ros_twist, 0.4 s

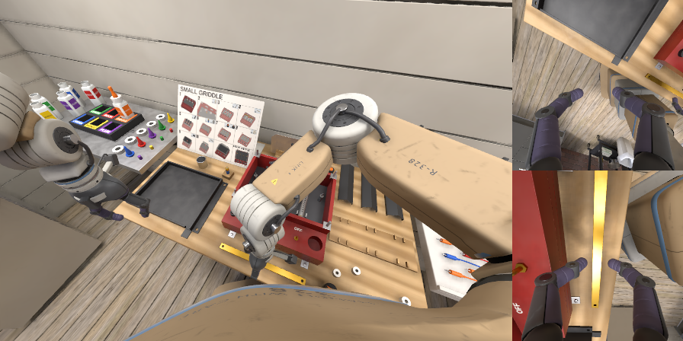R 208 -43 884, -1 -1 -100, -86 50 0, 31, tips 0 -24 146, 0 24 147. L 326 272 1054, 0 0 -100, 0 -100 0, 44, tips 0 31 146, 0 -30 147. Base. Camera 93 -10 1457, 63 -10 -77, -15 -99 0

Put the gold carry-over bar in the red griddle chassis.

right_twist: {linear: {x: 0.001, y: 0.002, z: -0.018}, angular: {x: 0.01, y: -0.01, z: 0.00}}
right_gripper: {position: 0.031}
right_thumb: {thumb_x: 0.000, thumb_y: 0.000, thumb_z: 0.000}
right_index: {index_x: 0.000, index_y: 0.000, index_z: 0.000}
left_twist: {linear: {x: 0.000, y: 0.000, z: 0.000}, angular: {x: 0.00, y: 0.00, z: 0.00}}
left_gripper: {position: 0.044}
left_thumb: {thumb_x: 0.000, thumb_y: 0.000, thumb_z: 0.000}
left_index: {index_x: 0.000, index_y: 0.000, index_z: 0.000}
cmd_vel: {linear: {x: 0.000, y: 0.000}, angular: {z: 0.000}}
